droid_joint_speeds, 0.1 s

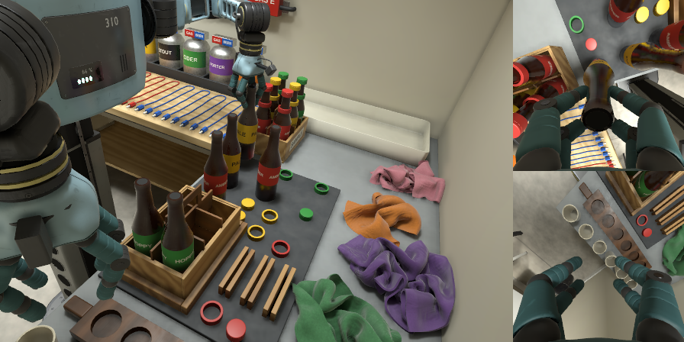R joints 103 74 -86 108 98 -104 -16, 429 -350 311, 0 0 -100, 64 77 0, 43, tips 19 -29 131, 19 30 131, -19 30 131, -19 -29 131. L joints 91 99 -85 142 -86 93 -66, 297 324 233, 0 0 -100, -34 -94 0, 23, tips 19 19 130, 19 -20 131, -19 -5 126, -19 5 126. Torso joints 743. Base. Camera 651 -456 608, -28 76 -59, 90 42 11

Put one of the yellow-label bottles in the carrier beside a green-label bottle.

[0.00, 0.00, 0.00, 0.00, 0.00, 0.00, 0.00, 0.62, 0.000, 0.000, 0.000, 0.000, 0.000, 0.000, 0.000, 0.000, 0.000, 0.000, 0.000, 0.000, 0.36, -0.31, 0.60, -0.32, 0.69, 0.69, 0.16, 0.93, 0.000, 0.000, 0.000, 0.000, 0.000, 0.000, 0.000, 0.000, 0.000, 0.000, 0.000, 0.000, 0.000, 0.000, 0.000, 0.00]
